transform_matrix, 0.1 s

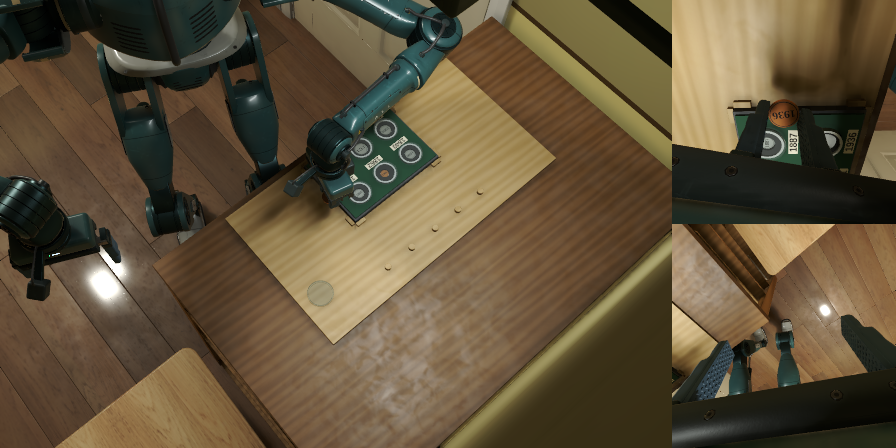R 509 -219 1095, 0 0 -100, 0 -100 0, 110. L 393 221 866, 1 0 -100, -98 -18 -1, 30. Base. Camera 981 52 2141, -38 12 -92, 27 96 1
right matrix: 1.000 -0.001 0.001 0.509 -0.001 -1.000 0.001 -0.219 0.001 -0.001 -1.000 1.095; gripper: 0.110
left matrix: 0.181 -0.983 0.006 0.393 -0.983 -0.181 0.003 0.221 -0.002 -0.007 -1.000 0.866; gripper: 0.030
base: 0.000 0.000 0.000

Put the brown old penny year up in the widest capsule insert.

right matrix: 1.000 -0.001 0.001 0.510 -0.001 -1.000 0.000 -0.219 0.001 0.000 -1.000 1.095
left matrix: -0.106 -0.994 0.006 0.374 -0.994 0.106 0.005 0.229 -0.006 -0.005 -1.000 0.870; gripper: 0.027
